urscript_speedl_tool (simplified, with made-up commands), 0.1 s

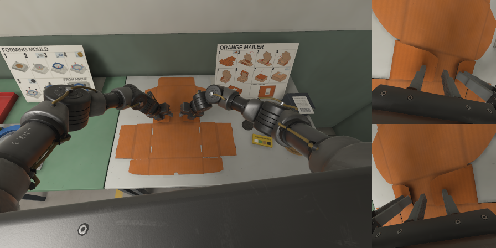R -5 757 491, -36 90 25, 93 37 3, 37. L -103 757 488, 35 89 27, 93 -37 2, 38. Base. Head -7 60. Camera 791, 0 87 50, 100 0 0

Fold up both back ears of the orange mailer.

right: speedl(in_tool([0.049, 0.004, -0.199, -0.27, -0.09, -0.04]), a=5)
right: rq_move(161)
left: speedl(in_tool([0.045, -0.004, -0.200, 0.27, -0.07, 0.04]), a=5)
left: rq_move(160)
set_base([0.000, 0.000, 0.00])
set_head([0.00, 0.00])
